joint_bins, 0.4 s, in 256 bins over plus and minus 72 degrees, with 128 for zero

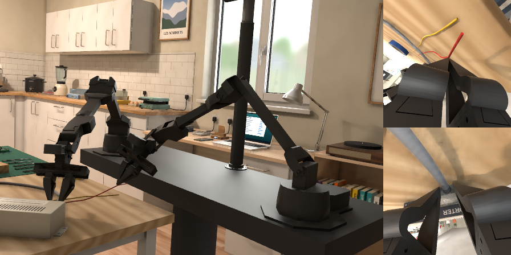R joints 44 51 63 3 32 -5, 528 -6 34, 38 41 -83, -73 68 0, 21. L joints 78 45 75 -53 60 133, 310 -36 56, 71 -2 -70, -31 89 -34, 0. Camera 919 977 379, -66 -74 -11, -75 66 6

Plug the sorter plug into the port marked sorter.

128 128 128 129 127 127 42 128 128 128 128 128 128 2
